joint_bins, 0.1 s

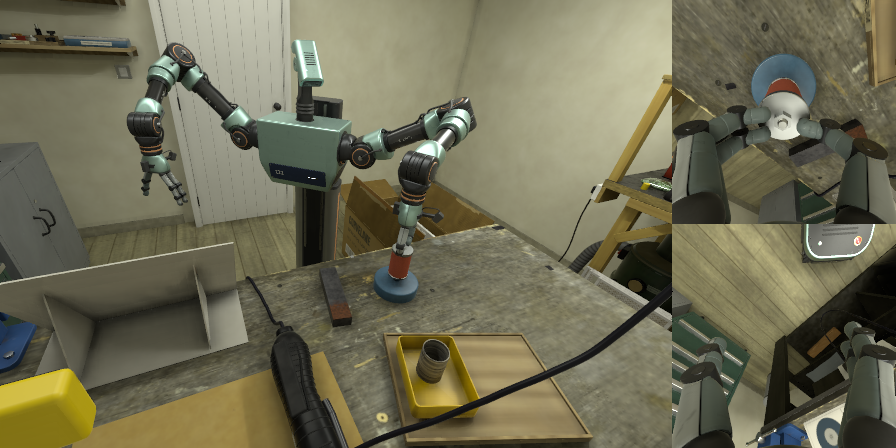R joints -9 140 119 -48 59 112, 411 -361 146, 0 0 -100, 0 100 0, 126, tips 0 -75 146, 12 74 147, -12 74 147. L joints -4 120 112 -63 76 14, 412 439 149, -1 0 -100, 100 -9 -1, 25, tips 0 21 130, 12 -21 131, -12 -21 131. Torso joints 639. Base. Camera 1131 443 636, -82 -23 -52, -30 95 6

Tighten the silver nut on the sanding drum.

128 128 128 128 128 128 255 128 128 128 128 128 128 128 128 128 129 127 129 126 128 171 51 128 128 128 128 128 128 128 128 128 128 128 128 128
